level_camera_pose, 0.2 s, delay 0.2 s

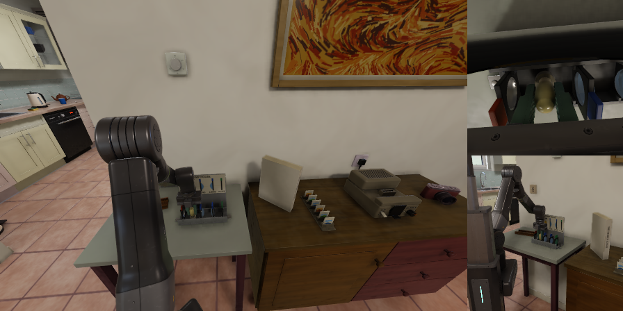R -210 626 559, 0 100 0, 100 0 8, 23. Base. Camera 679, 0 47 88, 100 0 0
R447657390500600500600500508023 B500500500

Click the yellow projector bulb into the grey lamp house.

R447660389500600500600500508013
